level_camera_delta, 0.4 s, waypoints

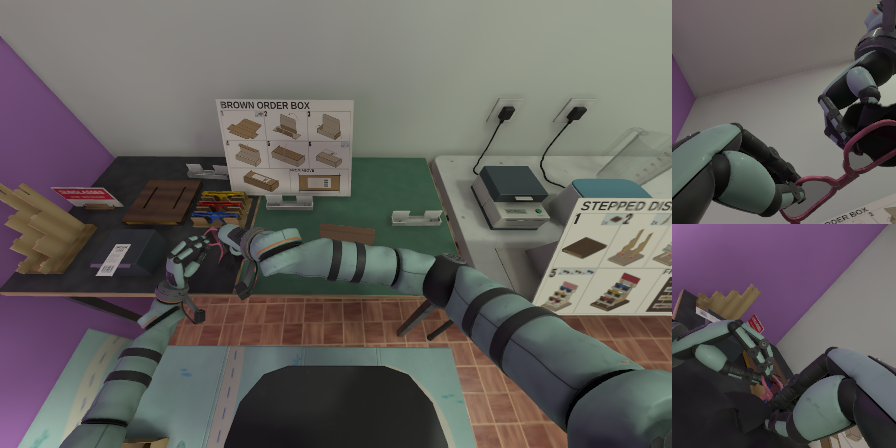R -238 455 265, -40 90 18, -71 -43 56, 0, tips 11 32 104, 18 41 105, 4 41 105. L -307 467 286, 56 -2 83, 11 99 -5, 0, tips 13 -34 105, 18 -43 106, 4 -45 105. Base. Head 0 45. Camera 1340, 0 81 59, 100 0 0

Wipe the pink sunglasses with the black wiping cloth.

R492504512500500500500t503510497i499491497m500496499 L499499501500500500501t505473486i498519490m500509496 B500500500
